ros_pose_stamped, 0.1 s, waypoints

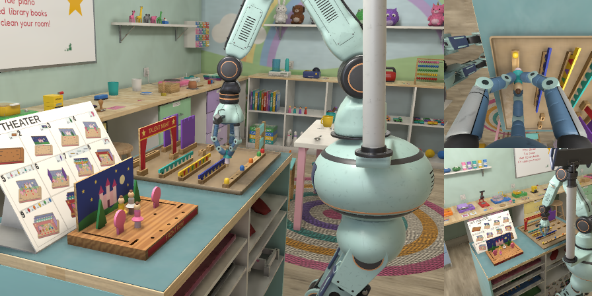R 352 78 116, 0 0 -100, 87 -50 1, 10, tips 0 -12 147, 11 6 147, -12 7 146. Base. Camera -120 1361 476, 35 -90 -25, -93 -36 2
pose: {position: {x: 0.3518, y: 0.0783, z: 0.1163}, orientation: {x: 0.865, y: 0.502, z: 0.001, w: 0.003}}
gripper: {position: 0.0098}
thumb: {thumb_x: 0.0000, thumb_y: -0.0123, thumb_z: 0.1467}
index: {index_x: 0.0110, index_y: 0.0063, index_z: 0.1467}
middle: {middle_x: -0.0116, middle_y: 0.0071, middle_z: 0.1462}
base: {forward: 0.0000, left: 0.0000, turn_left: 0.000}

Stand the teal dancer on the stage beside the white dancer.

pose: {position: {x: 0.3706, y: 0.1737, z: 0.1335}, orientation: {x: 0.863, y: 0.505, z: -0.002, w: 0.004}}
gripper: {position: 0.0000}
thumb: {thumb_x: 0.0000, thumb_y: -0.0028, thumb_z: 0.1417}
index: {index_x: -0.0030, index_y: -0.0007, index_z: 0.1386}
middle: {middle_x: -0.0011, middle_y: -0.0004, middle_z: 0.1401}
base: {forward: 0.0004, left: -0.0001, turn_left: -0.001}
